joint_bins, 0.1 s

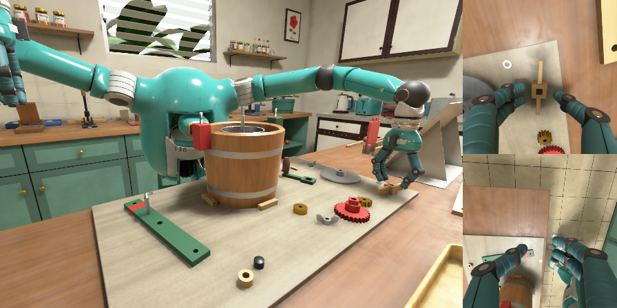R joints 142 99 -89 101 -65 108 13, 434 -377 287, -2 0 -100, -93 -37 2, 38, tips 0 -28 146, 12 27 146, -12 27 147. L joints 110 83 -98 65 -71 76 5, 572 506 55, 1 0 -100, 100 4 1, 42, tips 0 30 146, 12 -29 147, -12 -29 147. Torso joints 385. Base. Camera 967 -123 296, -91 31 -28, 33 95 0

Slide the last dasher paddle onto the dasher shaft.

128 128 128 128 128 128 128 78 128 128 128 128 128 128 128 128 128 126 128 128 129 128 126 128 86 128 128 128 128 128 128 128 128 128 128 128 128 128
